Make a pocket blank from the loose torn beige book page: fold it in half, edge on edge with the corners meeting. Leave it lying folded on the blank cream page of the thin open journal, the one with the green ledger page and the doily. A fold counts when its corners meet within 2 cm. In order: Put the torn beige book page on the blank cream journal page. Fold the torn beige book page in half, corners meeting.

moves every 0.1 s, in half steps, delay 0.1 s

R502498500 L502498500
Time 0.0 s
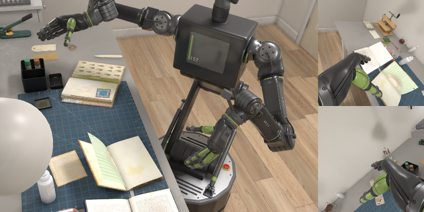C541 R419668524456539419413502549096t515488623i521606624m504606625r487607622l472604602e448679618 L539702436421558520503471596096t515512623i521394624m504394625r487393622l472396602e627723470

R505502491505494505500
R507512479515482512500e506472515
R508518469520476515500e509464519
R508516469522474517500e505480511
R511516465522474517500e502500500
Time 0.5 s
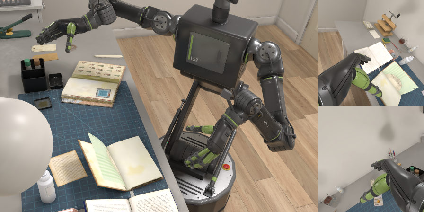C541 R420672519463545419407490536096t515488623i521606624m504606625r487607622l472604602e449675620 L539701436421558520503471596096t515512623i521394624m504394625r487393622l472396602e627723470

R508516467522474517500e499508496
R508518467522474517500e495516491
R509518465522474517500e494526487
R511516465522474517500e491532481
R509516465522474517500e492540481
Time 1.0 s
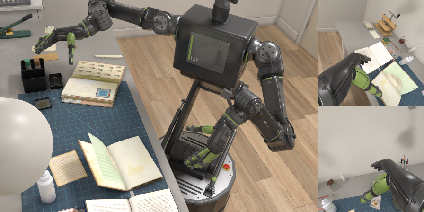C541 R422678510475557422405470508096t515488623i521606624m504606625r487607622l472604602e448679618 L539701436421558520503471596096t515512623i521394624m504394625r487393622l472396602e627723470

R509516465520474517500
R511518465522474517500
R511516465522474517500
R511516465522474517500
R510516467522474517500
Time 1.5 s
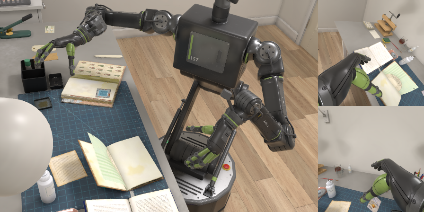C541 R425684500483570430413457478096t515488623i521606624m504606625r487607622l472604602e446689611 L539702436421559520503471596096t515512623i521394624m504394625r487393622l472396602e627723470

R508516467522474517500
R511518465520474517500
R511518465520474517500
R511516465522474517500
R511516465522474517500
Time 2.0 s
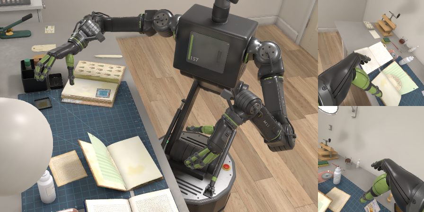C541 R427690491488581442429452448096t515488623i521606624m504606625r487607622l472604602e445694603 L539702436421559520503471596096t515512623i521394624m504394625r487393622l472396602e627723470

R511518465520474517500
R511520465520474517500
R511522465520474517500
R511522465520474517500
R511522465520472515500
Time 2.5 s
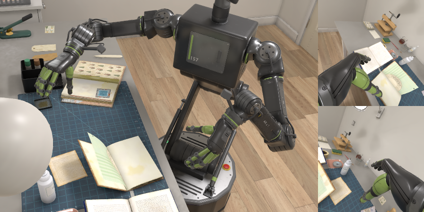C541 R429697482487589456452456424096t515488623i521606624m504606625r487607622l472604602e444697592 L539702436421559520503471596096t515512623i521394624m504394625r487393622l472396602e627723470

R511524465520472515500
R511528465518470515500
R511530465518470515500
R510532467517470512500
R510534467517468510500
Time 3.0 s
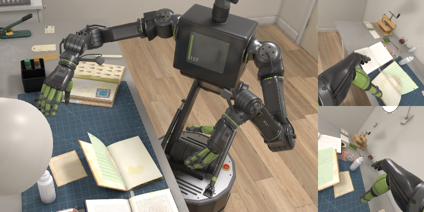C541 R432705473485594470481467407096t515488623i521606624m504606625r487607622l472604602e444698580 L539702436421559520503471596096t515512623i521394624m504394625r487393622l472396602e627723470

R510538467515468508500
R510542467515466508500
R508544467513466506500
R508546467513466506500
R508548467513466506500
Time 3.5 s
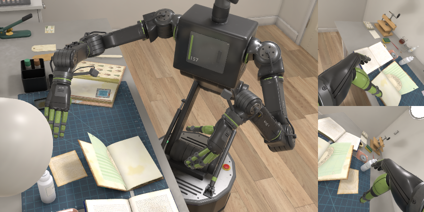C541 R434718464488597480513481403096t515488623i521606624m504606625r487607622l472604602e447699568 L539702436421558520503471596096t515512623i521394624m504394625r487393622l472396602e627723470

R508550469513466506500
R508556467514466504500
R508560467514468502500
R508562473512476502500
R505560480508486499500
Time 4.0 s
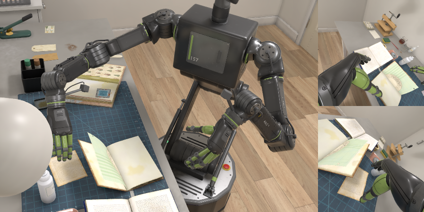C541 R436734455490599489543494410096t515488623i521606624m504606625r487607622l472604602e453699551 L539702436421558520503471596096t515512623i521394624m504394625r487393622l472396602e627723470

R502558486506492497500
R500558486506494497500
R499542490
R501518496502500500500
hold
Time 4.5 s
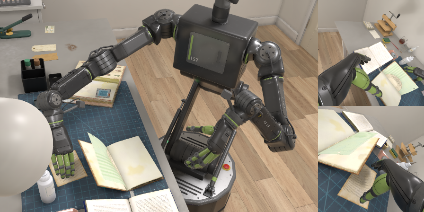C541 R436748451493600494548498413096t515488623i521606624m504606625r487607622l472604602e461699539 L540702436421558520503471596096t515512623i521394624m504394625r487393622l472396602e627723470

R502496502
hold
hold
R502496502
R503494504
hold
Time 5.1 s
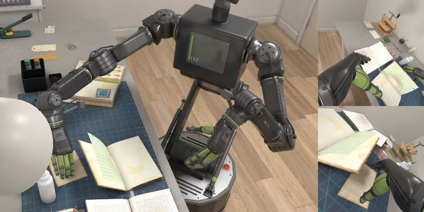C541 R436748451493600495548499412096t515488623i521606624m504606625r487607622l472604602e461699539 L540702436421558520503471596096t515512623i521394624m504394625r487393622l472396602e627723470

hold
R502498502
R502500502
R504506503
R503508504
R503508504498498500500
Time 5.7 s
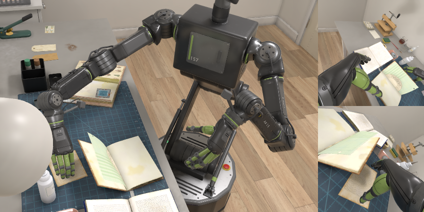C541 R437749452493600495548499412096t515488623i521606624m504606625r487607622l472604602e461700539 L540702436421558520503471596096t515512623i521394624m504394625r487393622l472396602e627723470

R501508504
R501508504
R503508504
R504510503
R502510502
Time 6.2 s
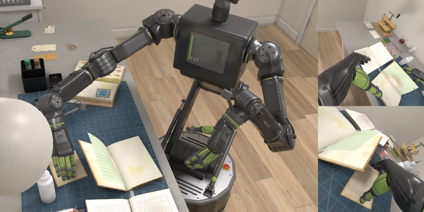C541 R437751452493600494549498413096t515488623i521606624m504606625r487607622l472604602e461702540 L540702436421558520503471596096t515512623i521394624m504394625r487393622l472396602e627723470

R502508502
R502508502
R502508502
R502498502
hold
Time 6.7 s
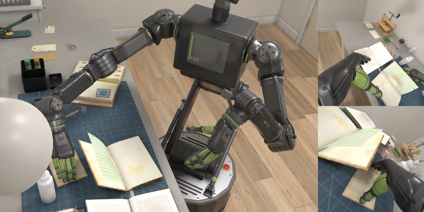C541 R437754452493600494549498413096t515487623i521606624m504606625r487607622l472604602e461703540 L540702436421558520503471596096t515512623i521394624m504394625r487393622l472396602e627723470

hold
hold
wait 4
R500500502
R500502502t501501500
R502504502
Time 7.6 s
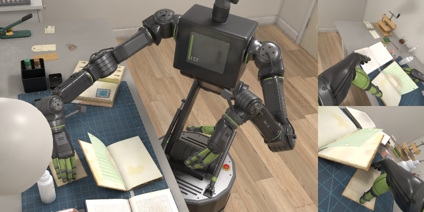C541 R437754452493600494549498413096t515487623i521606624m504606625r487607622l472604602e461703540 L540702436421558520503471596096t515512623i521394624m504394625r487393622l472396602e627723470

hold
R502504500t500502501
hold
hold
Rt500503501
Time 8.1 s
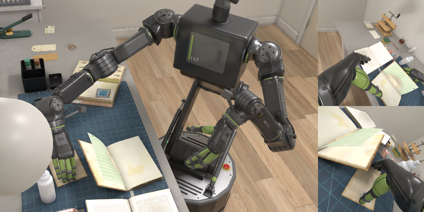C541 R437754452493600494549499413096t515486623i521606624m504606625r487607622l472604602e462702539 L540702436421558520503471596096t515512623i521394624m504394625r487393622l472396602e627723470

hold
Rt500503501
R502506502500500498500
Rt500503501
R502508502502500500500t500504501
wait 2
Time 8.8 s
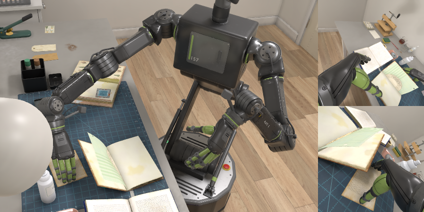C541 R437754452493600496549500413096t515487623i521606624m504606625r487607622l472604602e462702538 L540702436421558520503471596096t515512623i521394624m504394625r487393622l472396602e627723470

R501510504500500500500
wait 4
Rt501504501
Rm500499501
hold
Rt501505501
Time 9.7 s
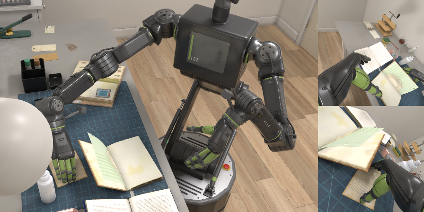C541 R437754452492600495549500413096t515488623i521606624m504607625r487607622l472604602e462702538 L540702436421558520503471596096t515512623i521394624m504394625r487393622l472396602e627723470

hold
hold
hold
Rt501503500
R502510502
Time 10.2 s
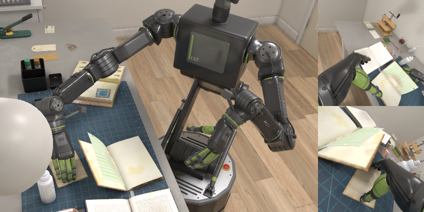C541 R437754452492600495549500413096t515490623i521606624m504607625r487607622l472604602e462702538 L540702436421558520503471596096t515512623i521394624m504394625r487393622l472396602e627723470

Rm500498501
R502510502502500500500
Rt501502501
Rm499498500
hold
hold
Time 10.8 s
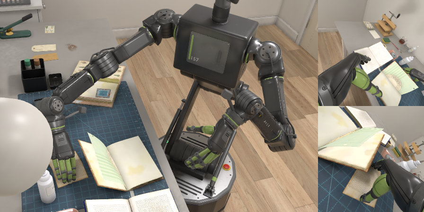C541 R437754452492600495549500413096t515490623i521606624m504606625r487607622l472604602e462702538 L540702436421558520503471596096t515512623i521394624m504394625r487393622l472396602e627723470

hold
Rt501502500m499499501
hold
Rm499500501
hold
Rt501503502i500499501m500498501r500499500l500499500
Rt500508502i500491501m500495500r500494500l500495503
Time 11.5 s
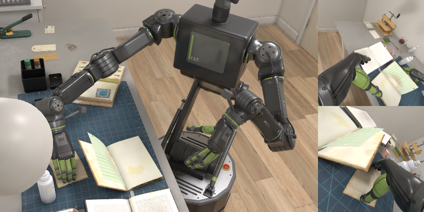C541 R437754452492600495549500413096t515491623i521606624m504606625r487607622l472604602e462702538 L540702436421558520503471596096t515512623i521394624m504394625r487393622l472396602e627723470

R499508504t500526503i500491503m500494501r500494500l500496502
Rt501544499i499484504m500489501
R501510504t503553493i499477504m500487501r500498500
R504512503m500490500r500497500l500501500
R501510504t503524491i500479496m500484498r500487500l500492503
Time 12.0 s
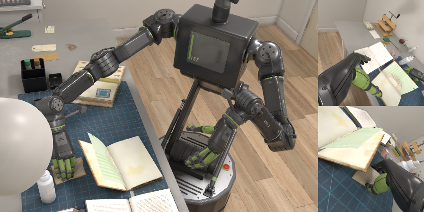C541 R437754452492600496549500413038t516536622i520588629m504593626r488600622l473597606e462701538 L540702436421558520503471596096t515512623i521394624m504394625r487393622l472396602e627723470

Rt500501499i501484496r500482500l500486503
R497512510t499489504i501491496r500484500l500486502
R499510508t498490505i501494498m500491500r500483500l500484500
Rt498487505i501499500m500495501r500487500l500488500
Rt499491503i501499500
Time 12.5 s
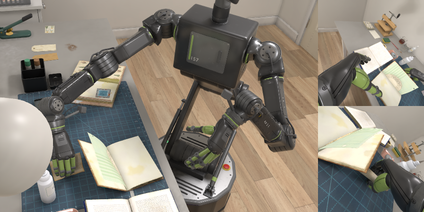C541 R437754452493600495549499413022t516538621i520575625m504575625r488575622l473576609e462702538 L540702436421558520503471596096t515512623i521394624m504394625r487393622l472396602e627723470

hold
hold
R501504506t500497501
R501502506t500495501i500498500m500499500
R501498506t500493501i500496501m500497500r500501500l500501500
R501494504t500492501i500495501m500496500
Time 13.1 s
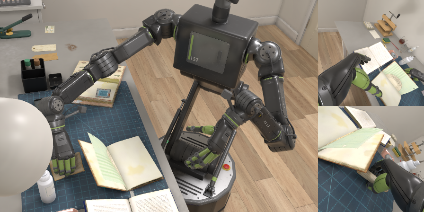C541 R437754452492600496549500413028t515532624i521575625m504574625r488570622l473572609e462702539 L540702436421558520503471596096t515512623i521394624m504394625r487393622l472396602e627723470

R501492504i500496500r500501500
R502488502t500497500i500497499m500499500l500501500
R502488502i500499500
R502488500
hold
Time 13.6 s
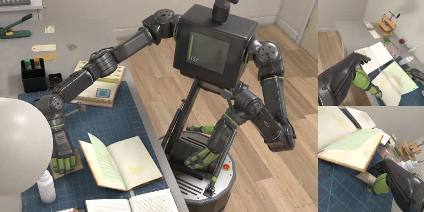C541 R437752452492600496549501413031t515523624i521570625m504570625r488571622l473573609e461701539 L540702436421558520503471596096t515512623i521394624m504394625r487393622l472396602e627723470

hold
hold
Rt500505500i500493500m500495500r500495500l500495500
hold
Rt500505500i500493500m500495500r500495500l500495500
Rt500504500i500493500m500495500r500495500l500495500
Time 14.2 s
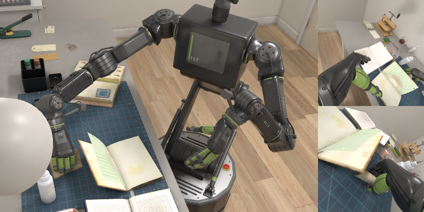C541 R437752452492600496549501413024t515527624i521565626m504567625r488567622l472569609e461701539 L540702436421558520503471596096t515512623i521394624m504394625r487393622l472396602e627723470

Rt500504500i500493500m500495500r500495500l500495500
Rt500504500i500493499m500494500r500495500l500495500
Rt500504500i500492499m500494500r500495500l500495500
Rt500504500m500494500r500495500l500495500
Rt500504500i500495500m500494500r500494500l500495500
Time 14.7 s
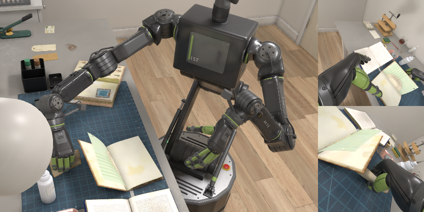C541 R437752452492600496549500413008t515533624i521554625m504558626r488559622l472561609e461701539 L540702436421558520503471596096t515512623i521394624m504394625r487393622l472396602e627723470

Rt500505500i500495499m500494499r500494500l500495500
Rt500505500i500495499m500494500r500494500l500495500
Rt500506500m500495500r500494500l500495500
Rt500507500m500495500r500495500l500494500
Rt501511497i499494498m500497498
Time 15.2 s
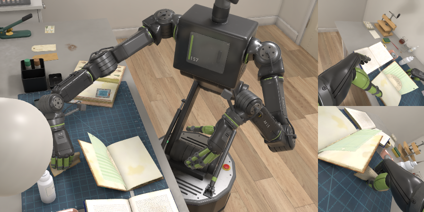C541 R437752452492600496549500413000t515536625i521550625m504550626r487550622l472553609e461701539 L540702436421558520503471596096t515512623i521394624m504394625r487393622l472396602e627723470

Rt503528488i498485494m501492496
Rt506542476i497476488m501488493
R502496502t507546472i496474486m501486492
Ri495476486
hold
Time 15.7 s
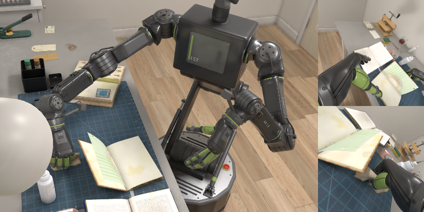C541 R437751452492600496549500413000t515539625i522548625m506548626r487547622l472549609e461701539 L540702436421558520503471596096t515512623i521394624m504394625r487393622l472396602e627723470

R502496502i496475486
hold
R502496502
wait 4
R488492511t505539479i497478489m500488494
R473484519t504531485i497482491m500491495
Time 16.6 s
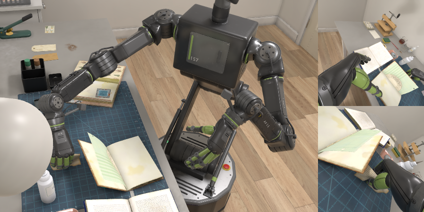C541 R437751452492600496549501413000t515539625i522549625m505548626r487547622l472549609e461701539 L540702436421558520503471596096t515512623i521394624m504394625r487393622l472396602e627723470

R466478530496500499500t503525490i498486494m500493497
R467472538494500499500t502521492i498488495m500494497
R467464552488500500500t502518493i498489495
R469454562482500500500t502517494i499490496m500495497
R476446571480500499500t502515495i500491497m500496498
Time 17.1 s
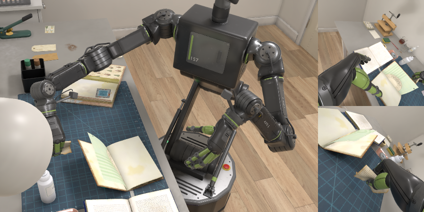C541 R427744462492599489549494413000t514538625i520549625m505548626r487547622l472549609e456701548 L540702436421558520503471596096t515512623i521394624m504394625r487393622l472396602e627723470

R488438571480500499500t502515495i500493497
R516432563482500502500t502514495i500493497
R542426550483500504500t502513496e480498590
R563424541485500504500i499492497
R574426534489500505500m500496498
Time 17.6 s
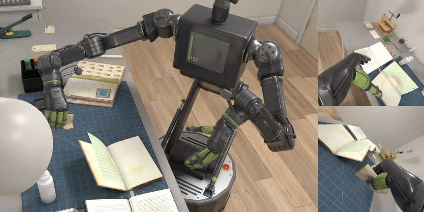C541 R430726477490595472549480415000t514538625i522550625m504548626r487547622l472549609e447705574 L539702436421558520503471596096t515512623i521394624m504394625r487393622l472396602e627723470

R581428527489498505500t501512496
R586436522489498505500i499493497
R596454509492500503500
R604476494496500501500
R606500480t502512497
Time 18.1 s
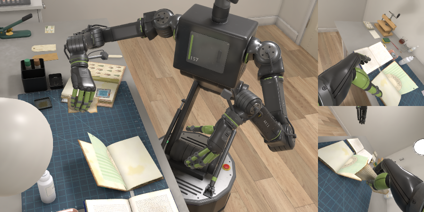C541 R453710482485592463550475417000t514538625i521550625m504548626r487547622l472549609e445701587 L539702436421558520503471596096t515512623i521394624m504394625r487393622l472396602e627723470

R603514469
R599522467
R597524467500500502500
R593528466
R587532467502500500500
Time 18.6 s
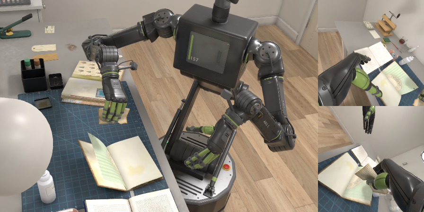C541 R480715474485592463550475417000t514538625i521550625m504548626r487547622l472549609e448707575 L539702436421558520503471596096t515512623i521394624m504394625r487393622l472396602e627723470

R573538469504500499500
R558544472506500499500
R540552475508502499500
R523558479508502497500
R515560482508502497500
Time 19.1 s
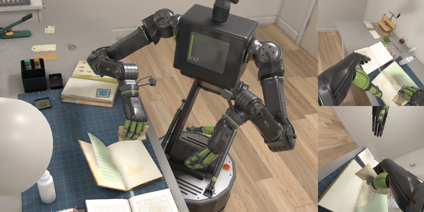C541 R496728466485594469549479415000t514538625i521550626m504548626r487547622l472549609e455715562 L540702436421558520503471596096t515512623i521394624m504394625r487393622l472396602e627723470

R512556483508502497500
R510534489
hold
hold
hold
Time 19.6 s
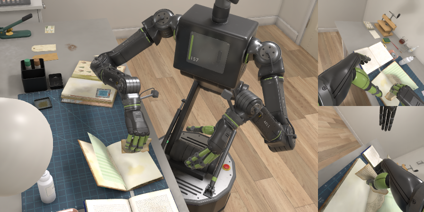C541 R498738463487596473548483414000t514538625i521550626m504548626r487547622l472549609e459719559 L540702436421558520503471596096t515512623i521394624m504394625r487393622l472396602e627723470

hold
hold
R498498502
hold
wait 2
R496508503512502498500
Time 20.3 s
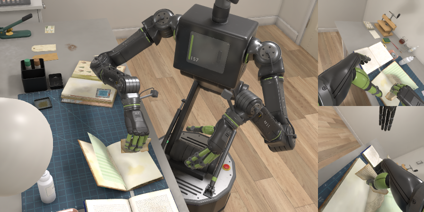C541 R498738463487595473548482414000t514538625i521550626m504548626r487547622l472549609e459719559 L540702436421558520503471596096t515512623i521394624m504394625r487393622l472396602e627723470

R493520507525504493500
R493524509530504490500
R493524509525504491500m500496498
R495520505517502494500
R497518504510502497500
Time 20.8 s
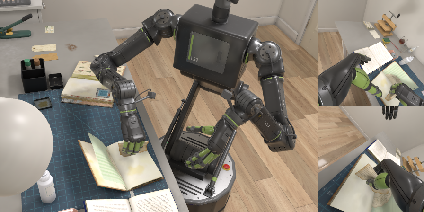C541 R496744465493600494544498410000t514538625i521551626m504549626r487547622l472549609e459718555 L540702436421558520503471596096t515512623i521394624m504394625r487393622l472396602e627723470

R499514504
R502512502502500500500
hold
hold
hold
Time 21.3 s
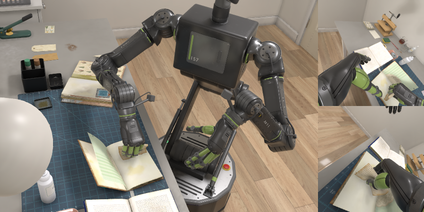C541 R496747466493600498544501410000t514538625i521551626m504548626r487547622l472549609e460718555 L540702436421558520503471596096t515512623i521394624m504394625r487393622l472396602e627723470

Rt501508497i500495498m500499499r500503500l500503501
R500500502t501495500i501509502m500513501r499512501l498512502
Rt501480500i500524501m500524501r499528501l499525501
R500498502t501475500i499527500m501527501r499529500l501527499
Rt500481499m501516498r501519499
Ri500509499m500510499r501508499l502510498
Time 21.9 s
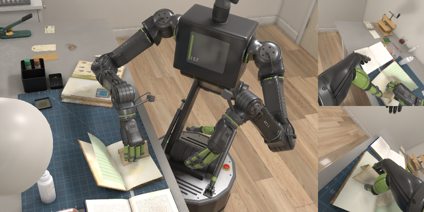C541 R496747466493600498544501410040t515519625i521575626m504574627r486576623l471576610e460718555 L540702436421558520503471596096t515512623i521394624m504394625r487393622l472396602e627723470

Rm500504499r501503499
hold
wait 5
R500496502
hold
hold
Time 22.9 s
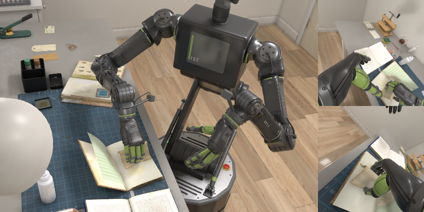C541 R496747466493600498544501410051t515513624i521580626m504580625r488581622l473583609e460718555 L540702436421558520503471596096t515512623i521394624m504394625r487393622l472396602e627723470

hold
R502496500
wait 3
R500496502
hold
hold
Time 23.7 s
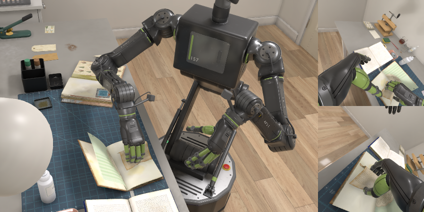C541 R496747466493600498544501410051t515513624i521580626m504580625r488581622l473583609e460718555 L540702436421558520503471596096t515512623i521394624m504394625r487393622l472396602e627723470

hold
Lm500501500
Li498500500m500515500r500508501l500501501
Li496500500m500547485r500538496l502520507
Li495500500m501554465r502562471l505552498
Lm502539454r503551451l507561471
Li498500500m502516466r503524453l505538452
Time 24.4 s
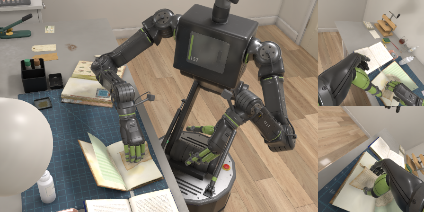C541 R496747466493600498544501410051t515513624i521580626m504580625r488581622l473583609e460718555 L540702436421558520503471596080t515512623i517394624m504441609r487436614l474423609e627723470

Ll502511465
Lr500500491l500499484
Lr500500498
Rt500513500i500488500m500488500r500488500l500487500 Lt500489501i500511501r500500499l500500497
hold
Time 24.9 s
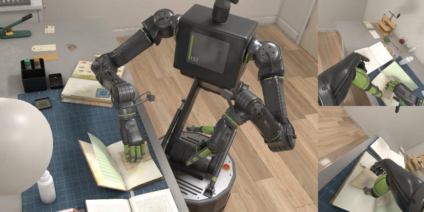C541 R496747466493600498544501410051t515513624i521580626m504580625r488581622l473583609e460718555 L540702436421558520503471596072t515512623i515394624m506457575r490460567l479461561e627723470

Rt500512500i500486500m500488500r500488500l500488500 Lt500486501i500514501
Rt500511500m500488500r500488500l500490500 Lt500488500i500513500
Rt500509500i500493499m500495500r500495500l500495500 Lt500487500i500513500
Rt500504500i500494500m500495500r500494500l500495500 Lt500488500i500512500
Ri500497499r500493500l500493500 Lt500495500i500505500m500500499
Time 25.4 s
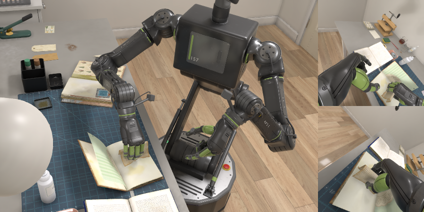C541 R496747466493600498544501410015t515532625i521563626m504561626r488563622l472564609e460718555 L540702436421558520503471596040t515492624i515417625m506457575r490460566l478461560e627723470

Rt500505498i500496499m500496499r500492500l500493500 Lt501482498i501518498m500500497r500499498l501500498
Rt501507498i500495499m500496499r500494500l500494500 Lt500498500i500501500m500499500r500499500l501500500
Lt500498500i500502500m500500501
Rt500503499 Lt499505501i499493501r500500501l500500501
Rt500501500r500498500l500499500
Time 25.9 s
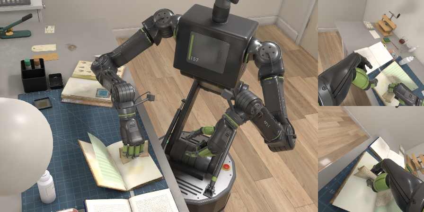C541 R496747466493600498544501410002t516539623i521556625m504557625r487554622l472555609e460718555 L540702436421558520503471596024t515481624i516427625m506456574r490459566l479461559e627723470

Rt500499501
Rt500498501i500501500l500499500
Rr500499500 L498504516495496505500
Rl501499500 L492516543488488515500
R502498502t499499500 L488524563483482522500
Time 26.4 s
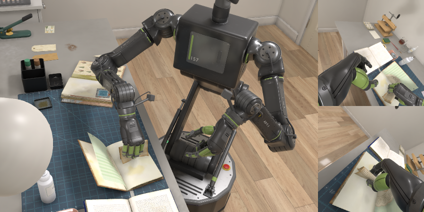C541 R496747466493600498544501410002t516538623i521556625m504556625r487552622l472554609e460718555 L539702437420557519503472596027t515482625i515424626m506457574r490460566l479461560e628724471

L487526569481478524500
Rt500499500 L487524567481478524500
L485526567480480526500
R500494500 L483526566481482524500
R500484502t500499501 L481526564481482522500
